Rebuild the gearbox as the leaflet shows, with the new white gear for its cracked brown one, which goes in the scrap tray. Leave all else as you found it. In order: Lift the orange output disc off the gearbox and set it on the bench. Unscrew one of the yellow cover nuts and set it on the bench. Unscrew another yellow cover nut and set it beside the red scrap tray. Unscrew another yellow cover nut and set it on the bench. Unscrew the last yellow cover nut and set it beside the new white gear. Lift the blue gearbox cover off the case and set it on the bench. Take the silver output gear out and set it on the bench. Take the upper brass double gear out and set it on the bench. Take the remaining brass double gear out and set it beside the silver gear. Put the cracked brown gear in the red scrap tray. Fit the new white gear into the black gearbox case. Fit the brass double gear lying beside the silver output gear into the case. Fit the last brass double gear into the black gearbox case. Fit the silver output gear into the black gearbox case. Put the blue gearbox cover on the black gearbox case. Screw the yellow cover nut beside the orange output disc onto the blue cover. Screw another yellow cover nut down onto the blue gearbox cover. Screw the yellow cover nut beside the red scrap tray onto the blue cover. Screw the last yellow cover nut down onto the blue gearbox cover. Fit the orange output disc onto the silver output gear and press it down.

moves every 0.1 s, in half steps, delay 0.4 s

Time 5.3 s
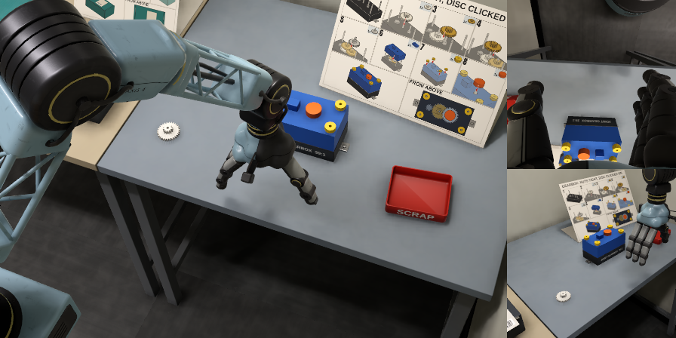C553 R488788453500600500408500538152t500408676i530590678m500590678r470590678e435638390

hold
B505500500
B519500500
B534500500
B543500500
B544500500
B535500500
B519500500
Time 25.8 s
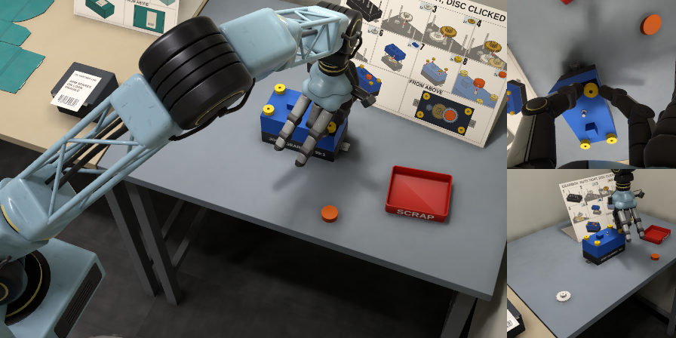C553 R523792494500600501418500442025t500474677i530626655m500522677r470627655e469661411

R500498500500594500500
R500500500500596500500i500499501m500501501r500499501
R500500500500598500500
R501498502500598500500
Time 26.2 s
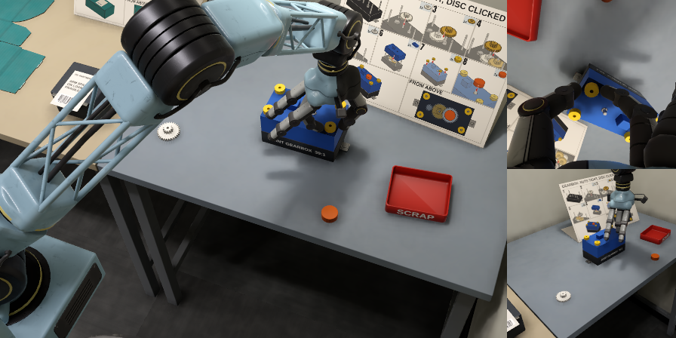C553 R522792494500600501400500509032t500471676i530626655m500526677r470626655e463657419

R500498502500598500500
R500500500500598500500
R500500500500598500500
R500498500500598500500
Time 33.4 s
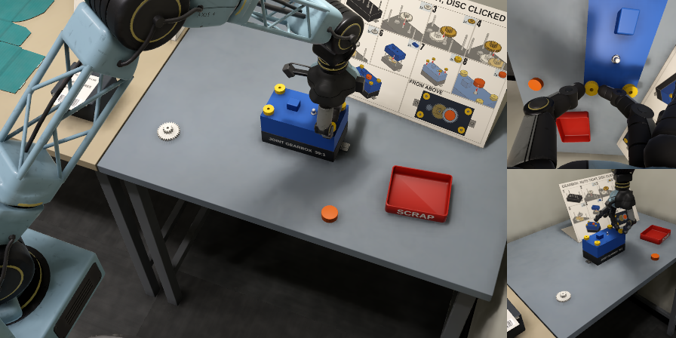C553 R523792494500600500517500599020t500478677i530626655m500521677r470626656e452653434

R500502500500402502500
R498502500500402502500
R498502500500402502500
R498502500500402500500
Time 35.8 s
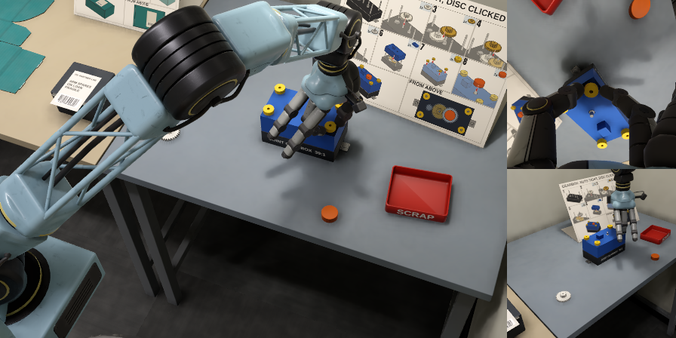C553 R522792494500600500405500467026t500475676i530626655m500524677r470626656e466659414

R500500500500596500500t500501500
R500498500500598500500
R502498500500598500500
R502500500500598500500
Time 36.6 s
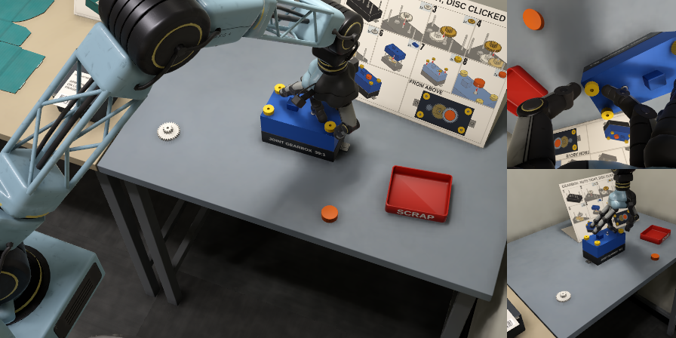C553 R523792494500600501456500590033t500471676i530625657m500527678r470625657e455654429

R500500500500598500500
R500500500500598500500
R500500500500598500500
R500500498500598500500
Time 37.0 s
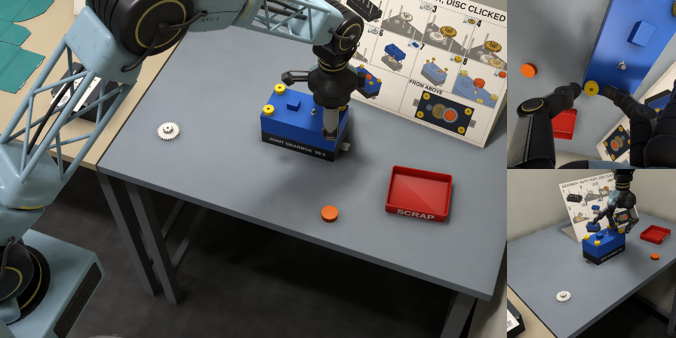C553 R523792494500600501528499596033t500471676i530625657m500527678r470625657e449653437

R500500500500598500500
R500500500500598500500
R500500500500598500500
R500498498500598500500
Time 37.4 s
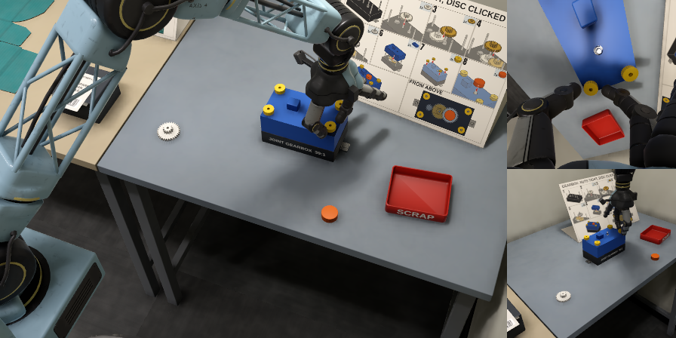C553 R523792494500600500580500559033t500471676i530625657m500527678r470625657e445653443

R499498498500598500500
R498500500500598500500
R500502500500598500500
R500502500500598500500
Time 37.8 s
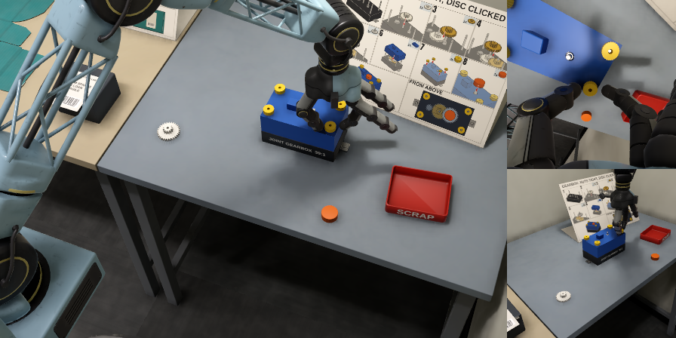C553 R523792494500600501598500480033t500471676i530625657m500527678r470625657e439654452

R498500500500596500500e479512530
R498500500498594501500
R498500500498594501500
R500500502500594500500
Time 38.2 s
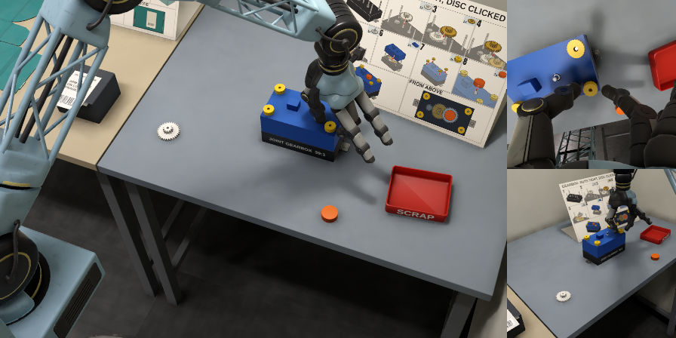C553 R523792494500600501559500419033t500471676i530625657m500527678r470625657e434656460

R500498500500594498500
R500500500500594500500
R498502501500594500500
R498502501500594500500
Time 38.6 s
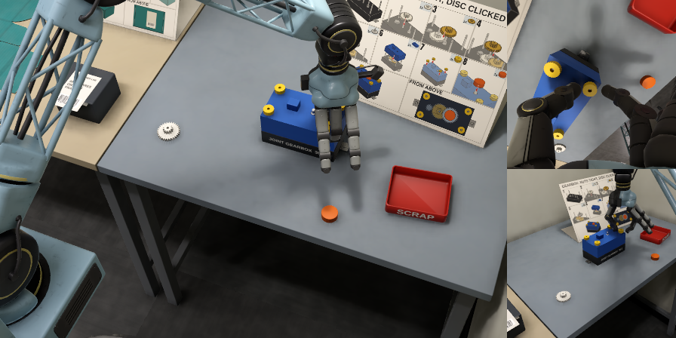C553 R523792494500600500492500400033t500471676i530625657m500527678r470625657e429660467

R500502500500594500500
R500500500500572500500
R500500500500534500500
hold
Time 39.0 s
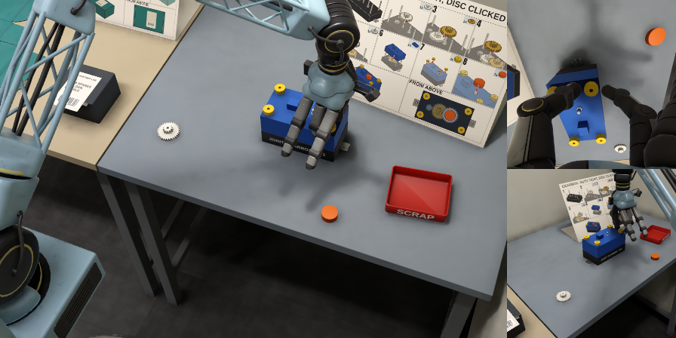C553 R522792494500600501435500424033t500471676i530625657m500527678r470625657e425663473

hold
hold
Rt500506500i500501499m500494499r500501499
Rm500493498
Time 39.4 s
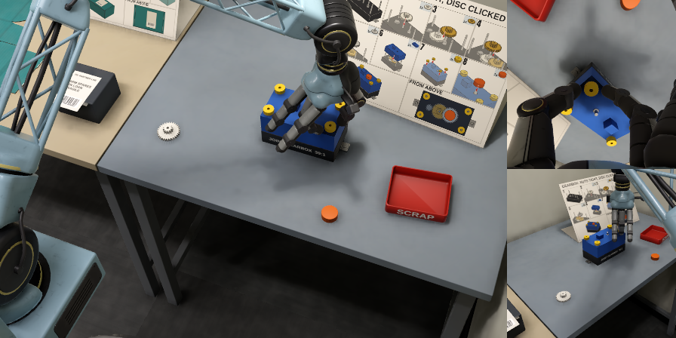C553 R522792494501600501406501465033t500471676i530625657m500527678r470625657e422667478

Rt500507500m500493498
Rt500505500m500493498
Rt500506500m500493498
Rt500507500
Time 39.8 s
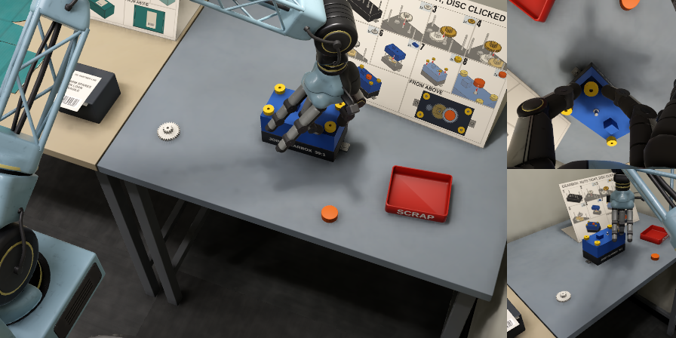C553 R522792494500600501407501465029t500473676i530625656m500525678r470625656e422667478

Rt500508499
Rt500510498
Rt500511496
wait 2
R498502500498462501500
R498500500498422501500
R499500498500406500500
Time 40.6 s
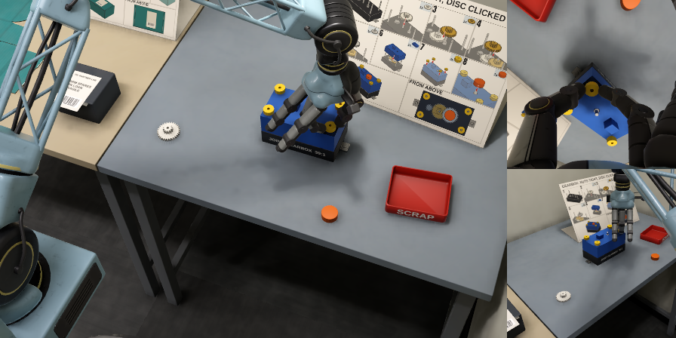C553 R523792494501600501407501464020t500478677i530626656m500522677r470626656e422667478

R499500498500404500500
R499500496500404500500
R499500496500404500500
R499500496500404500500
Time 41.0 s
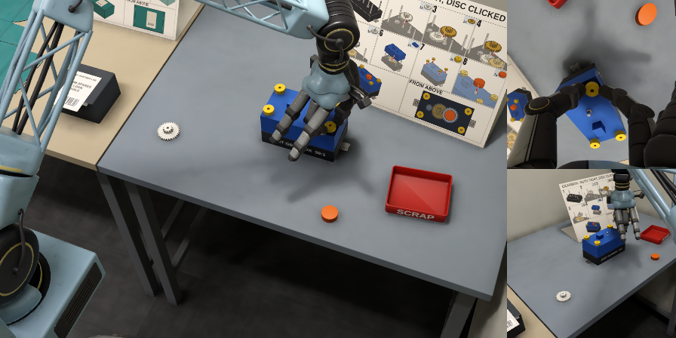C553 R523792494500600500425500434020t500479677i530626656m500522677r470626656e424665475

R501500496500404500500
R501500496500404500500
R501500496500404500500
R503500497500404500500
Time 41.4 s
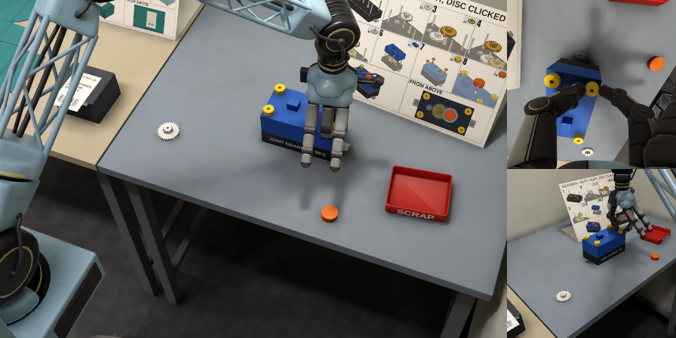C553 R523792494500600500495500400020t500479677i530626656m500522677r470626656e430659466

R503500495500402500500
R503500495500400500500
R505500497500400500500
R505500497500400500500
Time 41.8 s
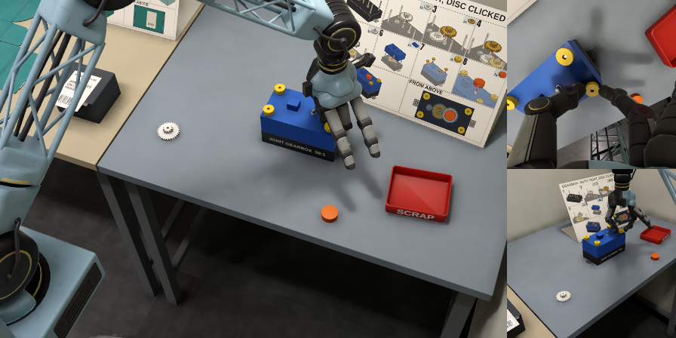C553 R522792494500600500562500421020t500479676i530626656m500522677r470626656e435656458

R505500497500400500500
R505500497500402500500
R506500499500402500500
R506500499500400500500
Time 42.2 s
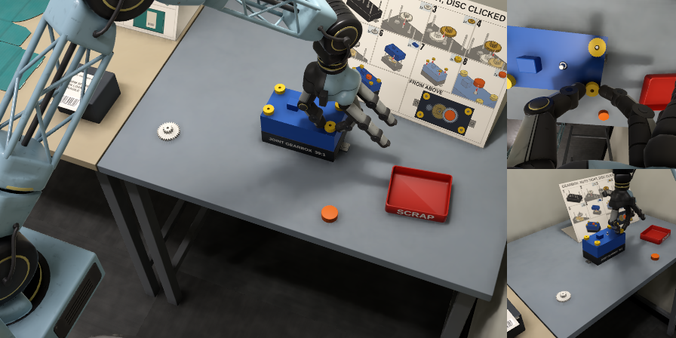C553 R522792494500600500599500483020t500479676i530626656m500522677r470626656e440654451

R506500499500400500500
R504500499502400500500
R504500501502400500500
R504500501500400500500
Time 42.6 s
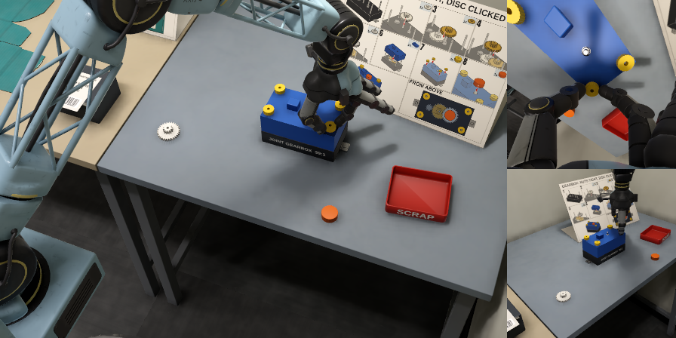C553 R522792494500600499584501554020t500479676i530626656m500522677r470626656e445653444

R504502501500402500500
R502502500502402500500
R501500502502400500500
R501500502500400500500
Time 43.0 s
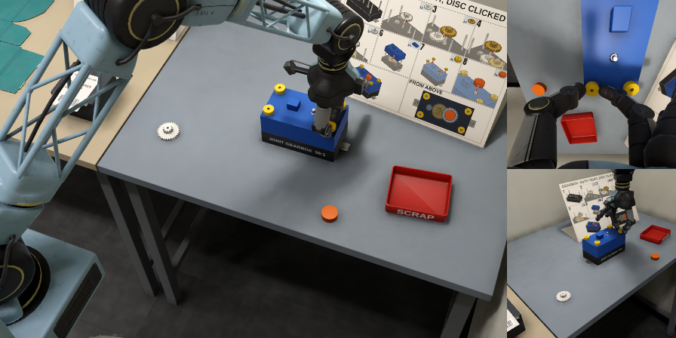C553 R522792494500600499526501597020t500479676i530626656m500522677r470626656e450653436

R501500502500400500500
R500502502502400500500
R500502502502402500500
R498502501500404500500
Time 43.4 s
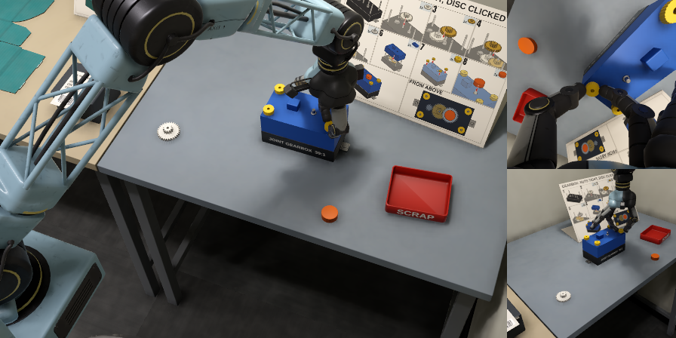C553 R522792494500600499455500589020t500479676i530626656m500522677r470626656e456654429

R498500500500404500500
R498500500500404500500
R498502500500406502500
R498502500500406502500e531522462
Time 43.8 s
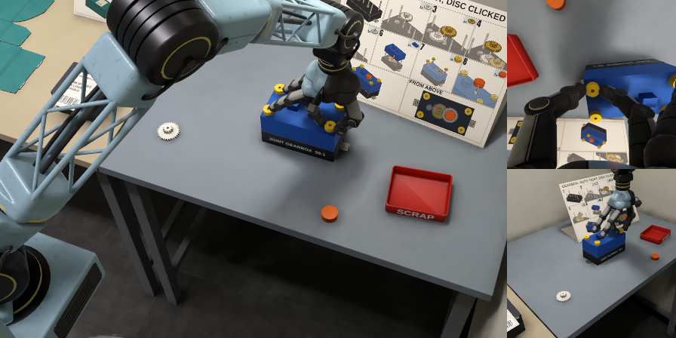C553 R523792494500600500407500536020t500479676i530626656m500522677r470626656e461656421

R497502497500404500500
R497502497500418500500
R497502497500456500500
hold
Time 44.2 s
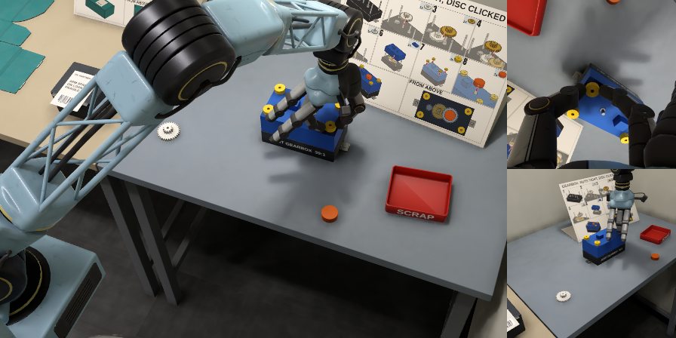C553 R523792494500600500405500467020t500479676i530626656m500522677r470626656e467660414

hold
R497502497500500502500
hold
hold
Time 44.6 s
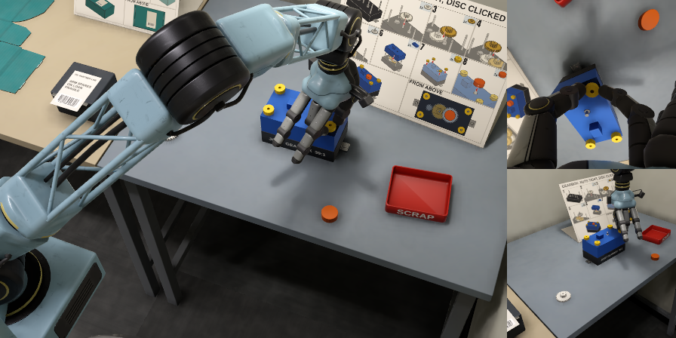C553 R523792494501600500424501435020t500479676i530626656m500522677r470626656e470662410

R497502497500488500500t500500499m500496499
R497502497500474500500t500501500m500499500
R499502498500474500500t500499500m500501500
R500502498500490502500
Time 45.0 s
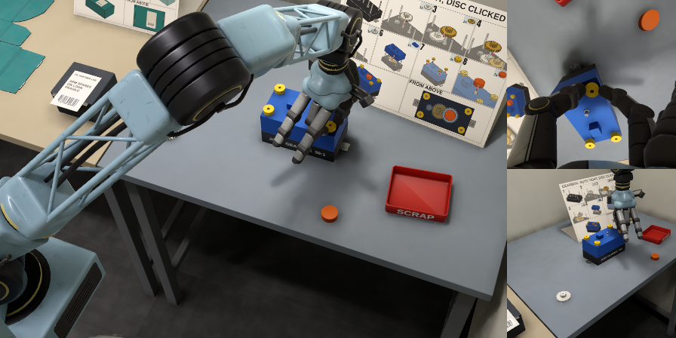C553 R523792494500600500424500435020t500479676i530626656m500522677r470626656e470662410

R498500500500532502500m500502500
R498500500500572500500t500500499m500502500
R498500500499592498500t500497499m500505500
R500500498498594500500t500493499r500499501
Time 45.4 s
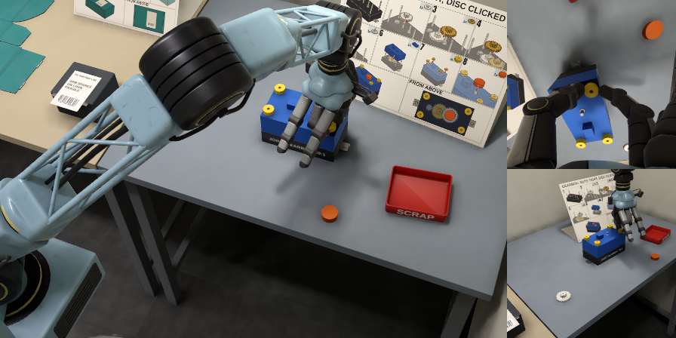C553 R523792494500600500434500425023t500476677i530626656m500522677r470626656e471663408

R500498500500594500500t500493499i500499501m500504501
R500498500500594500500t500496500m500501501
R500498502500594500500t500499500
R500500502500594500500t500501500
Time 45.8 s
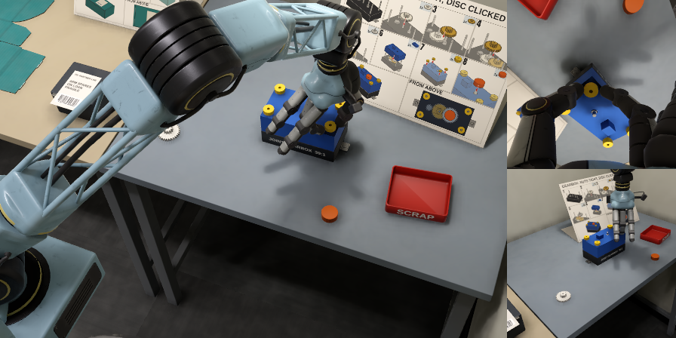C553 R522792494500600500403500476029t500474676i530626656m500526677r470626656e466659415

R500500500500594500500
R500498500500596500500
R500498502500598500500
R501500502498598500500
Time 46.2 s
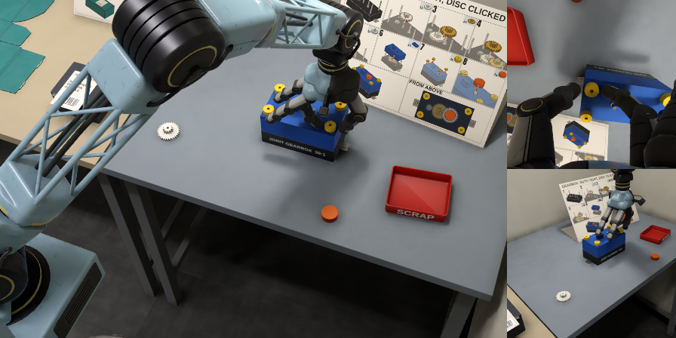C553 R522792494500600500411500545034t500470676i530625656m500527678r470625657e461656422

R502500500498598500500
R500500500500598498500
R500498498500598498500
R500498500500598500500e479498528
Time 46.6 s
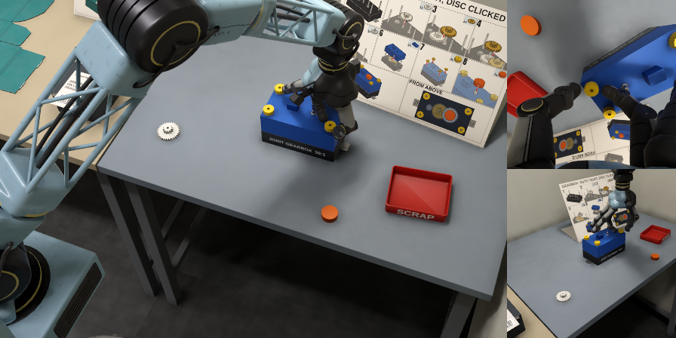C553 R523792494500600500463500593034t500470676i530625657m500527678r470625657e455654430

R500500500500598500500
R500500498500598500500
R500498500500598500500
R500500500500598500500
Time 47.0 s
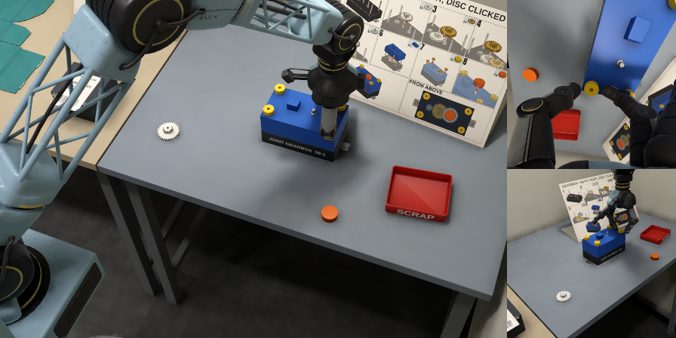C553 R523792494500600500536500593034t500470676i530625657m500527678r470625657e450653437

R500502500500598500500
R498500500500598500500
R500498500500598500500
R500500500500598500500
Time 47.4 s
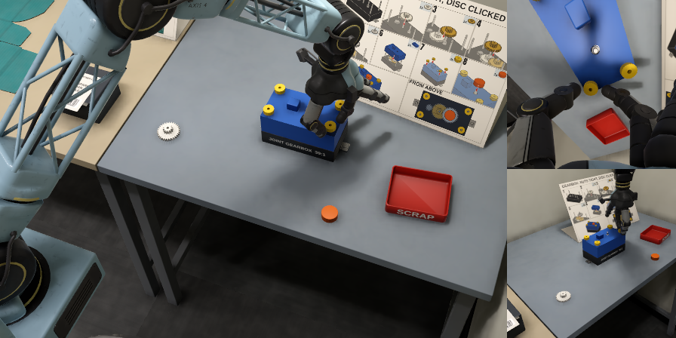C553 R523792494500600500589500545034t500470676i530625657m500527678r470625657e445653444

R500500500498596500500
R498500500498596500500
R498500500500598500500
R498500500500598500500
